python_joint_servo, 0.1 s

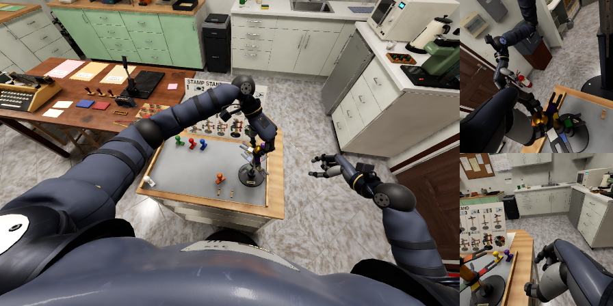R joints -23 37 14 130 50 -54 46, 425 -263 210, 21 63 -75, 95 -31 0, 27, tips 15 17 125, 15 74 125, 6 43 75, -10 40 66, -21 39 60. L joints 63 13 -65 84 94 -85 -60, 456 -53 245, -1 0 -100, 54 84 -1, 22, tips 16 -27 124, 25 -64 125, 6 -64 125, -10 -43 56, -22 -42 51. Torso joints 878. Base. Head 8 57. Camera 120 9 716, 54 8 -84, 14 -99 0
right.servo_j([-0.400, 0.653, 0.240, 2.274, 0.872, -0.935, 0.801])
right.gripper.move(0.027)
right.move_thumb(0.015, 0.017, 0.125)
right.move_index(0.015, 0.074, 0.125)
right.move_middle(0.006, 0.043, 0.075)
right.move_ring(-0.010, 0.040, 0.066)
right.move_little(-0.021, 0.039, 0.060)
left.servo_j([1.096, 0.235, -1.130, 1.460, 1.636, -1.484, -1.041])
left.gripper.move(0.022)
left.move_thumb(0.016, -0.027, 0.124)
left.move_index(0.025, -0.064, 0.125)
left.move_middle(0.006, -0.064, 0.125)
left.move_ring(-0.010, -0.043, 0.056)
left.move_little(-0.022, -0.042, 0.051)
torso.move(0.878)
base.move(0.000, 0.000, 0.000)
head.move(0.139, 0.998)

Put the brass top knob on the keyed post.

right.gripper.move(0.026)
right.move_thumb(0.015, 0.018, 0.125)
right.move_index(0.015, 0.075, 0.125)
right.move_middle(0.006, 0.043, 0.074)
right.move_ring(-0.010, 0.040, 0.067)
left.servo_j([1.098, 0.232, -1.132, 1.456, 1.639, -1.495, -1.068])
left.gripper.move(0.007)
left.move_thumb(0.016, -0.030, 0.123)
left.move_index(0.024, -0.062, 0.124)
left.move_middle(0.006, -0.063, 0.124)
left.move_little(-0.021, -0.041, 0.051)
